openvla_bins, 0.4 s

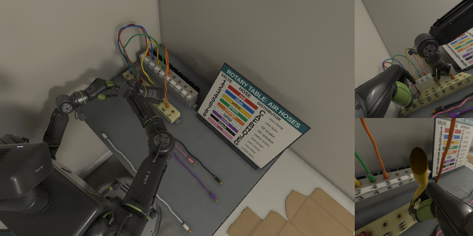R -104 -122 1114, -6 -1 100, 99 11 6, 1, tips 14 36 124, 16 60 125, 6 45 63, -10 43 56, -22 42 51. L -276 -120 1022, 62 3 78, -52 76 39, 13, tips 15 -27 124, 15 -67 125, 7 -44 74, -10 -40 66, -21 -39 59. Base. Camera 1034, 1 -42 -91

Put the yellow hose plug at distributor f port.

127 128 129 130 134 125 1 129 132 126 129 124 126 128 128 128 128 128 128 128 128 128 128 128 128 128 128 128 34 128 128 128 128 128 128 128 128 128 128 128 128 128 128 128 128 128 128
